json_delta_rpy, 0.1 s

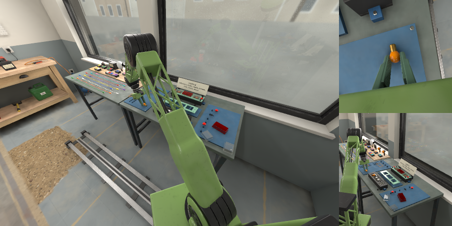R 869 168 832, -30 -26 -92, -66 75 0, 22. Base. Head -16 42. Camera 20 172 1474, 71 -20 -67, -28 -96 0

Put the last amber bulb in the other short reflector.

{"arm": {"position": {"x": 0.0, "y": 0.0, "z": 6.5}, "grip": 0.13}}
